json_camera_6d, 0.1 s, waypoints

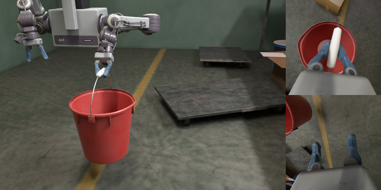R -507 -175 1156, 13 95 28, -99 11 8, 72. L -171 -87 1007, -8 94 -32, -99 -4 15, 13. Base. Camera 872, -2 -92 -39
{"right": {"position": [-0.507, -0.175, 1.156], "rotation": [-0.048, 0.283, -0.958, -0.990, 0.113, 0.083], "gripper": 0.072}, "left": {"position": [-0.171, -0.087, 1.007], "rotation": [-0.125, -0.328, -0.936, -0.989, -0.040, 0.146], "gripper": 0.013}, "base": [0.000, 0.000, 0.000]}

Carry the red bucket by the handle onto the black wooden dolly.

{"right": {"position": [-0.506, -0.175, 1.157], "rotation": [-0.048, 0.283, -0.958, -0.990, 0.113, 0.083], "gripper": 0.072}, "left": {"position": [-0.170, -0.088, 1.007], "rotation": [-0.126, -0.329, -0.936, -0.988, -0.042, 0.148], "gripper": 0.000}, "base": [-0.062, 0.045, 0.040]}
